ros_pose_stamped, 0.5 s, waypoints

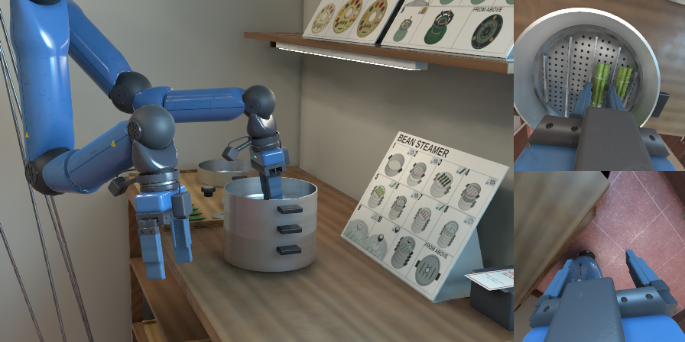R 251 -516 150, 9 -15 -98, -60 -80 7, 94. L 553 -176 143, 17 0 -99, 1 -100 0, 30. Base. Camera 39 -1585 559, 31 92 -23, 95 -32 1
right_pose: {position: {x: 0.2509, y: -0.5156, z: 0.1504}, orientation: {x: 0.946, y: -0.313, z: 0.065, w: 0.060}}
right_gripper: {position: 0.0940}
left_pose: {position: {x: 0.5533, y: -0.1759, z: 0.1432}, orientation: {x: 0.996, y: 0.004, z: 0.086, w: 0.001}}
left_gripper: {position: 0.0302}
base: {forward: 0.0000, left: 0.0000, turn_left: 0.000}

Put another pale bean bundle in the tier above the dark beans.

right_pose: {position: {x: 0.2503, y: -0.5154, z: 0.1510}, orientation: {x: 0.946, y: -0.313, z: 0.065, w: 0.060}}
left_pose: {position: {x: 0.5529, y: -0.1747, z: 0.1725}, orientation: {x: 0.996, y: 0.008, z: 0.088, w: -0.003}}
left_gripper: {position: 0.0306}
base: {forward: 0.0000, left: -0.0003, turn_left: 0.000}
